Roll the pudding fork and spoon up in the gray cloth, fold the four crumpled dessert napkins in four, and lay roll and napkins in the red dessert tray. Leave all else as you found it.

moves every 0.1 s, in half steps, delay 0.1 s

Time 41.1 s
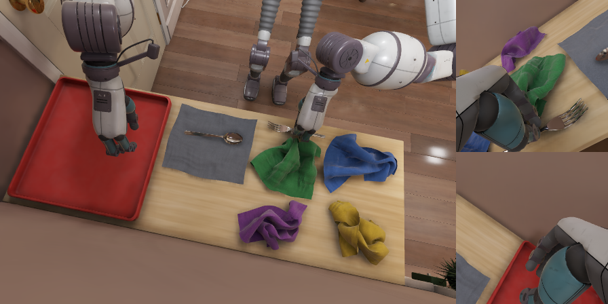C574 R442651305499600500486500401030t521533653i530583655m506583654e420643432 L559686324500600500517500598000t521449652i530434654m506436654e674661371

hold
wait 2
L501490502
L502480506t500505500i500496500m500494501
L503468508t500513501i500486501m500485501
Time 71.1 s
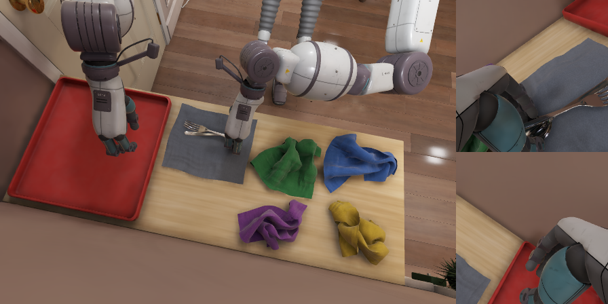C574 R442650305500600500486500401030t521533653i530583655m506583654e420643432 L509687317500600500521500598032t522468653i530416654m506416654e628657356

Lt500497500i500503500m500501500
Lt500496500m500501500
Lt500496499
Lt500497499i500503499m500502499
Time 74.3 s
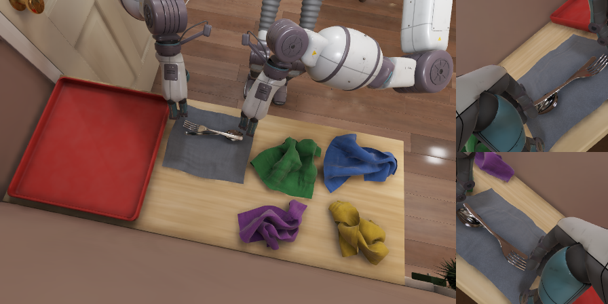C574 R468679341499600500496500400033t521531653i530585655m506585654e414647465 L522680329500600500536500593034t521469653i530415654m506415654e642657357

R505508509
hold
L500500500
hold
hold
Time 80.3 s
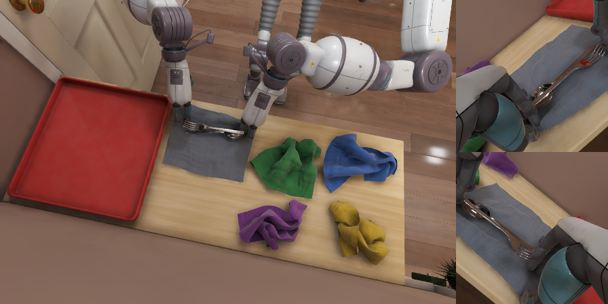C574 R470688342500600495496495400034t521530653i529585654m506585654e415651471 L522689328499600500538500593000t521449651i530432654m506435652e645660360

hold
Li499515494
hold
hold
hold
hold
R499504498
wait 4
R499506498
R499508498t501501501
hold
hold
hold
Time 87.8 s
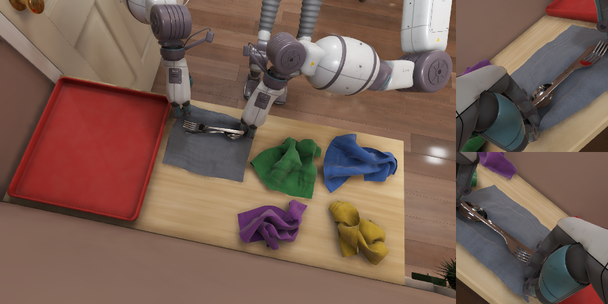C574 R469686341500600496495496400005t521545653i530571654m506571654e415650470 L522689328500600500538500593000t521449651i530432654m506435652e645660360

R495500491504504501500t500489500i500510500m500510500
R495500493i500507500m500507500
R497498492502502499500
hold
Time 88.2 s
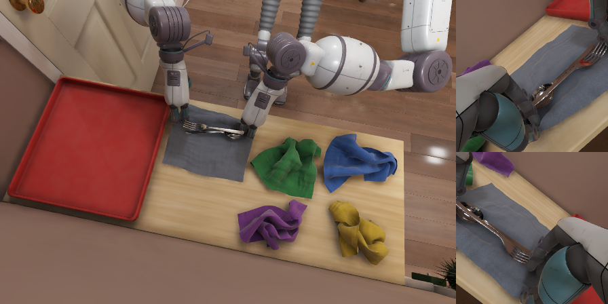C574 R469685340500600498493498400031t521532653i530584654m506584654e416651467 L522689328500600500538500593000t521449651i530432654m506435652e645660360

hold
R500502500
hold
hold
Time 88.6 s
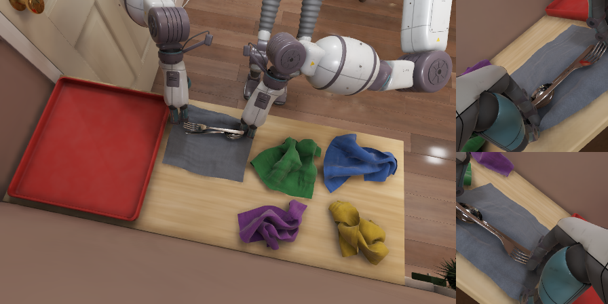C574 R468685340500600499493499400033t521531653i530585654m506585654e416651467 L522689328500600500538500593000t521449651i530432654m506435652e645660360

R501504502
R501508504
R503510508501502502500
R503512508
R505512507
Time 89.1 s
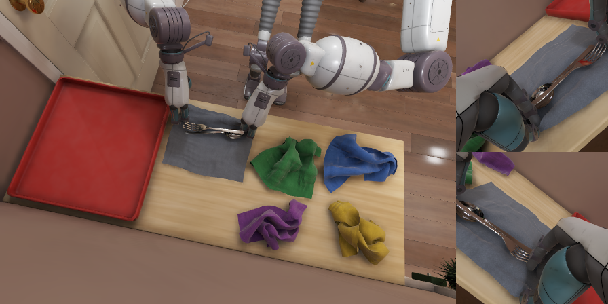C574 R469687340500600499493499400034t521531653i530585654m506585654e416652468 L522689328500600500538500593000t521449651i530432654m506435652e645660360

R504510505
hold
hold
hold
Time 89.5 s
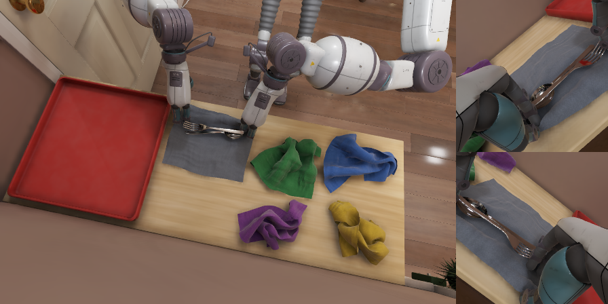C574 R469688342500600499492499400034t521531653i530585654m506585654e416652469 L522689328500600500538500593000t521449651i530432654m506435652e645660360

R498502501
R498506501
R500508500
R500510500
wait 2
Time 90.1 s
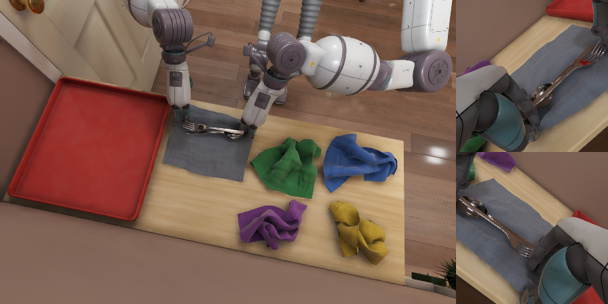C574 R469689342500600499492499400033t521531653i530585654m506585654e416652469 L522689328499600500538500593000t521449651i530432654m506435652e645660360

R499508498t501499500
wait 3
Rt501500501
hold
hold
Rt501503500i500497500m500497500
R500508500t500506500i500496500m500495500
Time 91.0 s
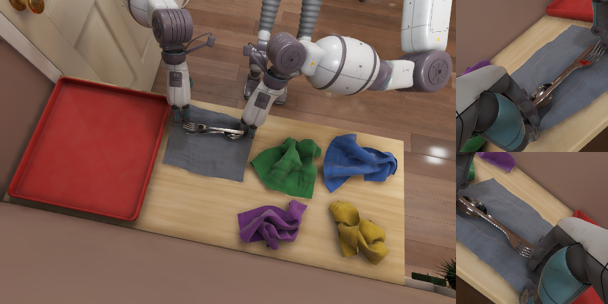C574 R469688342500600499492499400034t521531654i530585654m506585654e416652468 L522689328499600500538500593000t521449651i530432654m506435652e645660360

Ri500496500m500495500
Rt500506500i500496500m500495500
Rt500507499i500496500m500495500
Rt501508499i500496500m500495500
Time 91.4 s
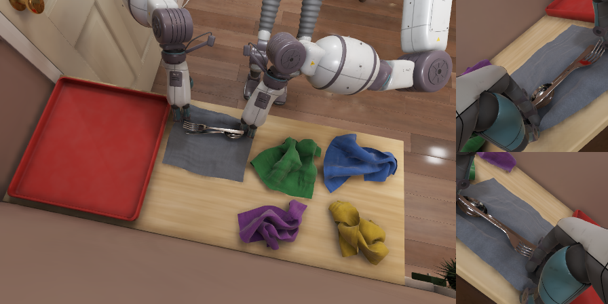C574 R469688342500600499492499400026t521533654i530580654m506579654e416652469 L522689328499600500538500593000t521449651i530432654m506435652e645660360

R499508498t501508499i500496500m500495500
Ri500496500m500495500
Rt500507499i500495500m500495500
Ri500495500m500495500
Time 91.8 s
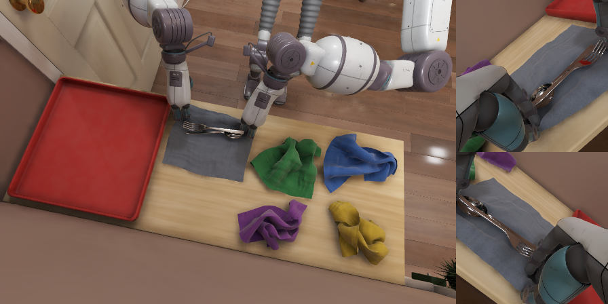C574 R469688342500600499492499400016t521537654i530575655m506573655e416652469 L522689328500600500538500593000t521449651i530432654m506435652e645660360

Rt500506500i500495500m500495500
Rt500506500i500495500m500495500
Rt500506500i500495500m500495500
Rt500508499i500495500m500495500
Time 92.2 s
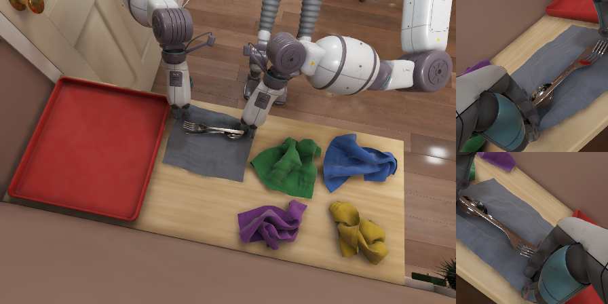C574 R469688342500600499492499400007t521541654i530569655m506567655e416652469 L522689328500600500538500593000t521449651i530432654m506435652e645660360

Rt500509499i500495500m500494500
Rt501508499i500494500
Rt501507499i500495499
Rt501507499i500496499
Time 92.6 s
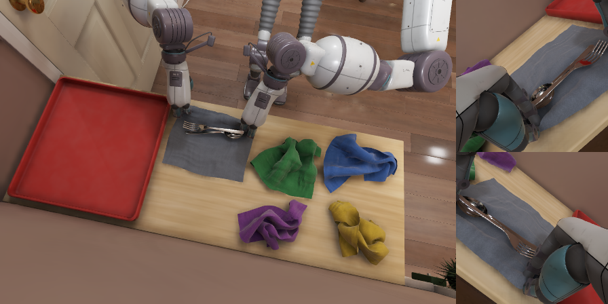C574 R469688342500600499492499400000t521547654i530564655m506561655e416652469 L522689328499600500538500593000t521449651i530432654m506435652e645660360

Rt500507499
hold
Rt501504499i500499500
Rt502513496i499493498m500496498
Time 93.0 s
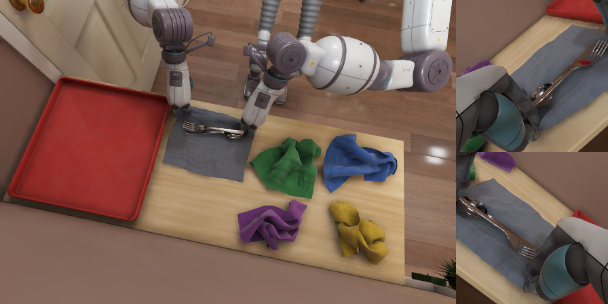C574 R469688342500600499492499400000t521549654i530562655m506561655e416652469 L522689328499600500538500593000t521449651i530432654m506435652e645660360

Rt503522492i499486494m501493496
Rt504528488i499482492m501491495
hold
hold
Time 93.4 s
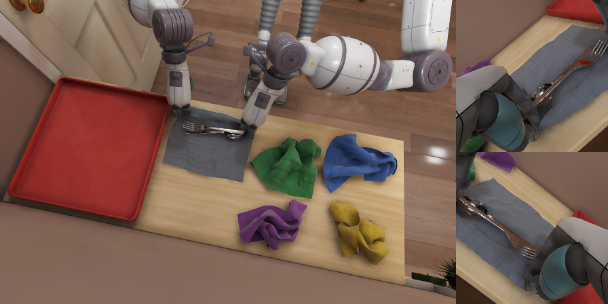C574 R469689342500600499492499400000t519551653i527563655m506558653e416652469 L522689328499600500538500593000t521449651i530432654m506435652e645660360

hold
R497508499
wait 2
R499504498 L499500498
R499498496 L499494498
R498492494 L499488496
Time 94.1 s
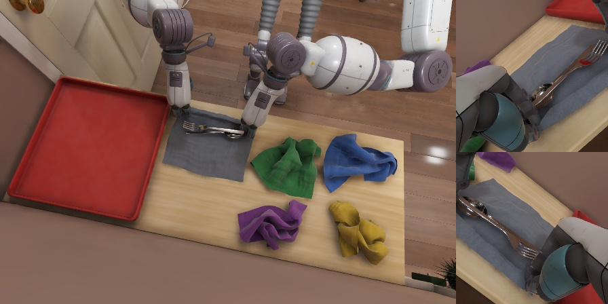C574 R469689341500600499492499400000t519551653i526563655m506558653e416652469 L522689328500600500538500593000t521449651i530432654m506435652e645660360

R498484494 L499482496
R500480494 L501480496
R500480494 L501480496
R501484496 L501484496
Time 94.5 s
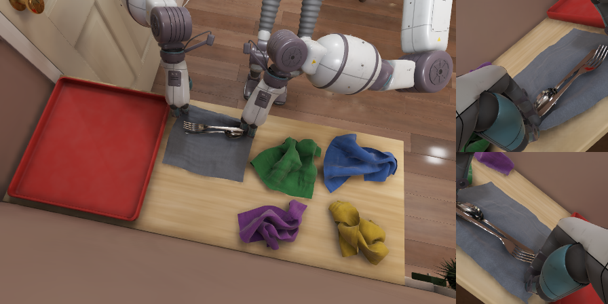C574 R469685340500600499492499400000t519551653i526563655m506558653e416652467 L522686327500600500538500593000t521449651i530432654m506435652e644659359

R499488496 L499486496
R499492498
Rt502500500i504501500m500506501
Ri504502500m500507501
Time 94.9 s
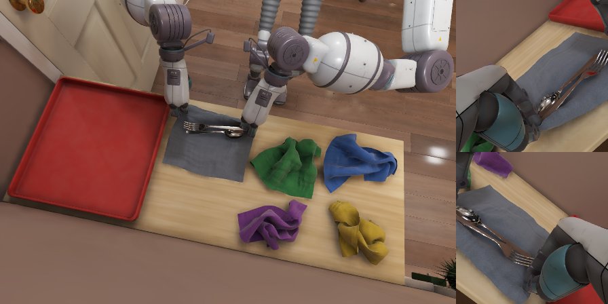C574 R469683340500600499492499400000t519551653i526563655m506558653e416651466 L522683327500600500538500593000t521449651i530432654m506435652e644658358

Rt502499500i504502500
Rt501504499i501497499m500502501
Rt501503499i500498499
Rt502508497i500494498m500497499
Rt501502499i500498499m500499499
Rt501502499
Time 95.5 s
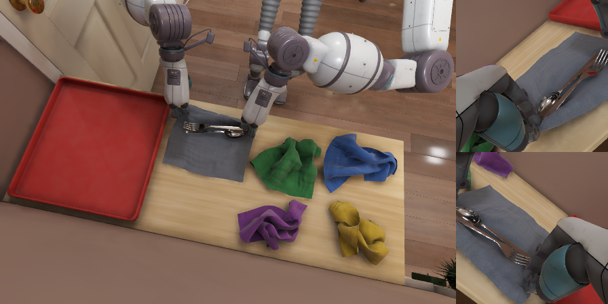C574 R469683340500600499492499400000t520551653i530565655m506563654e416651466 L522683327500600500538500593000t521449651i530432654m506435652e644658358

hold
Rt501501500i499500500m500501500
R501502502502500499500t501492501i500508501m500509501
R503502501t501481501i500518502m500521503
R503502503504500499500t501478500i500519501m500516500
R505502502i500516499m500515499
R503502503504498501500
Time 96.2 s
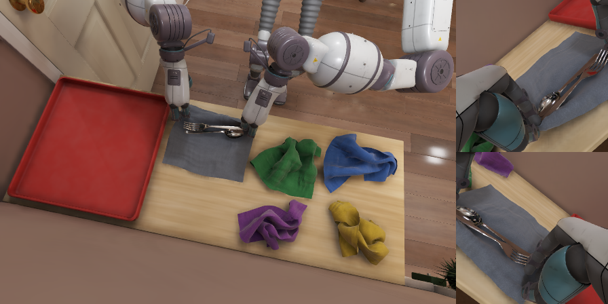C574 R469683340500600500492500400023t521536653i530580656m505580656e416652465 L522683327500600500538500593000t521449651i530432654m506435652e644658358

R503502503t500497500
R501502504i500501499
R503504503502500499500i499500500
R501508502t500501500
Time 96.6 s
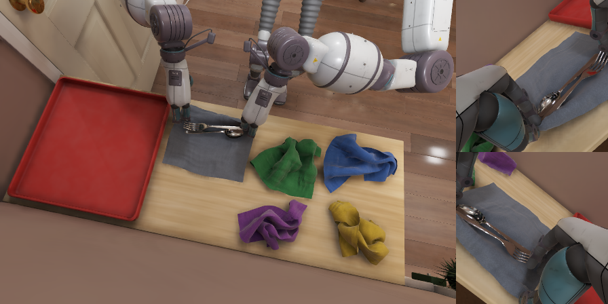C574 R470684341500600502493502400039t521528653i530588654m505587654e416652465 L522683327500600500538500593000t521449651i530432654m506435652e644658358

R500512500
R499516498
R500516500i501500500
R500516500
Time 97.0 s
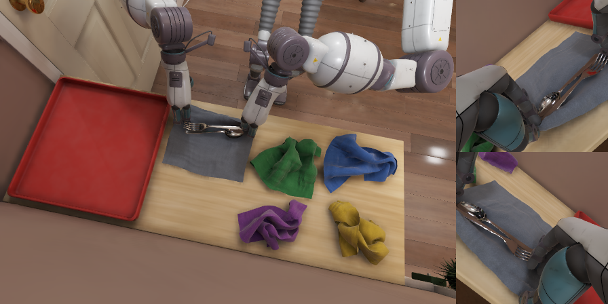C574 R470686341500600503493503400038t521529653i529588655m505587654e417652465 L522683327500600500538500593000t521449651i530432654m506435652e644658358

R500512500
hold
hold
hold
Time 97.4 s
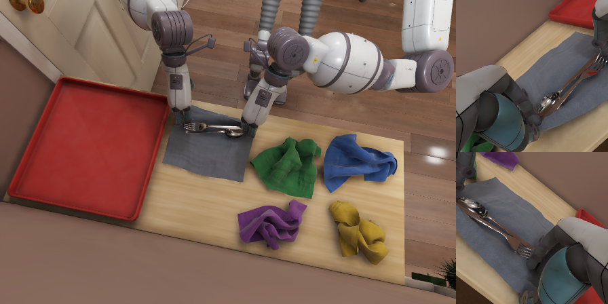C574 R470688341500600503493503400038t521529653i530587654m505587654e417653465 L522683327500600500538500593000t521449651i530432654m506435652e644658358

R500502500
R501506502i499500500
hold
R500506500
R500508500
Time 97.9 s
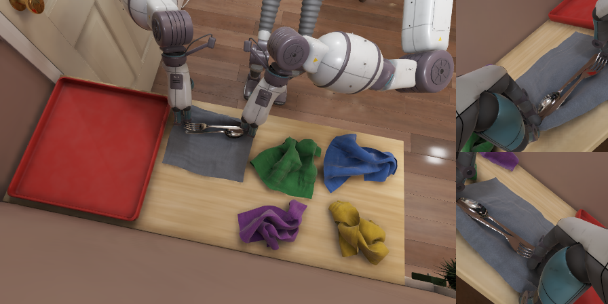C574 R470688341500600502493502400038t521529653i529587654m505587654e417653466 L522683327500600500538500593000t521449651i530432654m506435652e644658358

hold
hold
hold
Ri501500501
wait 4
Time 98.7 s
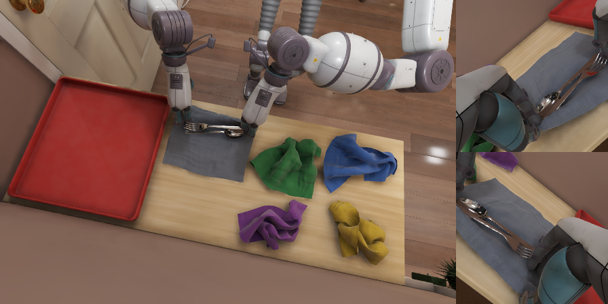C574 R470688341500600502493502400037t521529653i530587655m505587654e417653466 L522683327500600500538500593000t521449651i530432654m506435652e644658358

R501510502500500500500
R501510502498500501500i501501500
R501508502
hold
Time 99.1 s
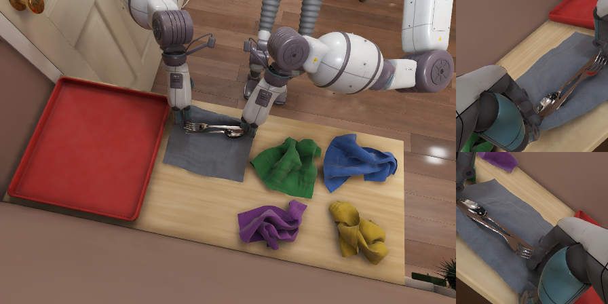C574 R470689341500600500493500400037t521529653i530587655m505587654e417653467 L522683327500600500538500593000t521449651i530432654m506435652e644658358

hold
R501508502i500502500
R501510502
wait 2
Rt500502500i500498500m500497500
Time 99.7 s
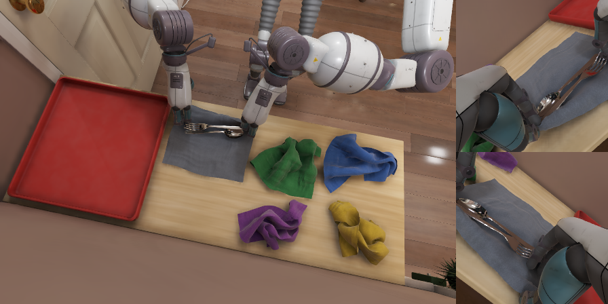C574 R470689341500600500493500400038t521529653i530587654m505587654e417653467 L522683327500600500538500593000t521449651i530432654m506435652e644658358

Rt500504500i500497500m500496500
Ri500496500m500496500
Rt500504500m500495500
Rt500504500i500496500m500495500
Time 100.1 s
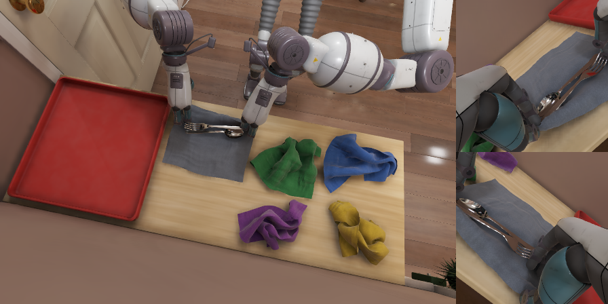C574 R470689341500600500493500400031t521532653i530585654m505583654e417653467 L522683327500600500538500593000t521449651i530432654m506435652e644658358

Rt500504500
Rt500504500i500496500m500495500
Rt500505500i500496500m500495500
Rt500505500m500495500
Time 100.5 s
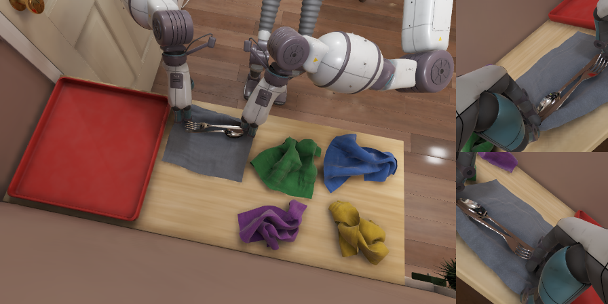C574 R470689341500600500493500400026t521534653i530582654m505578654e417653467 L522683327500600500538500593000t521449651i530432654m506435652e644658358

Rt500506500i500496500m500495500
Rt501507499i500496500m500495500
R499508498t501507499i500496500m500495500
Rt501508499i500496500m500495500
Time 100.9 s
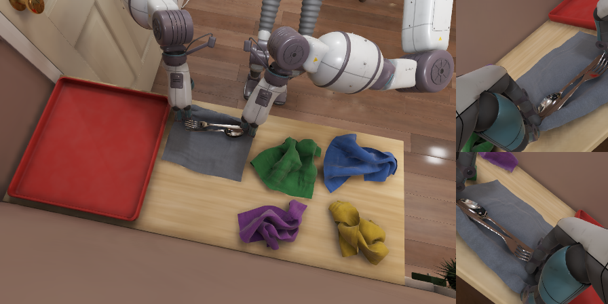C574 R470689341500600501493501400017t521537654i530577654m505572654e417653467 L522683327500600500538500593000t521449651i530432654m506435652e644658358

Ri500496500m500495500
R501510502t500504500i500496500m500495500
Rt499503500i500496500m500495500
Rt499504500i500496500m500495500
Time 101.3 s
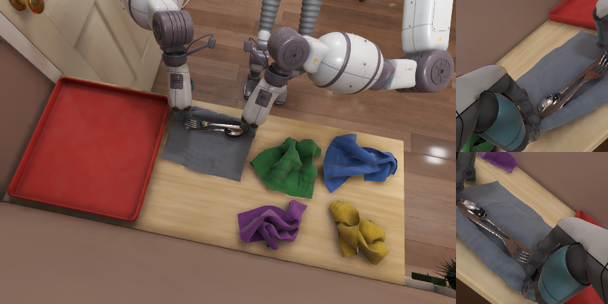C574 R470689341500600500493500400005t522543653i530573654m505566655e417653467 L522683327500600500538500593000t521449651i530432654m506435652e644658358

R499508503t500504500i500496500m500495500
Rt500505500i500496500
R498510501t500505500i500496500
Rt500506500i500496500
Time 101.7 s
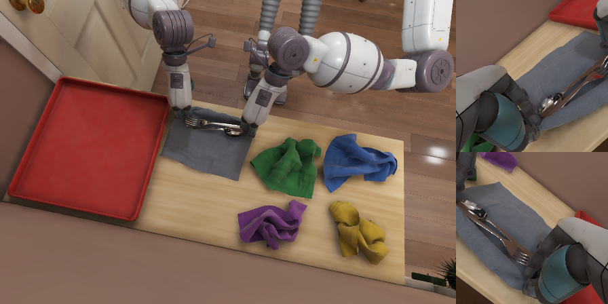C574 R470689341500600501493501400000t522546654i530568654m505561655e417653467 L522683327500600500538500593000t521449651i530432654m506435652e644658358

Rt500507500i500495500
Rt499507499i500495500
R499510498t499508499i500495500
Rt500512496i499494498m501497498
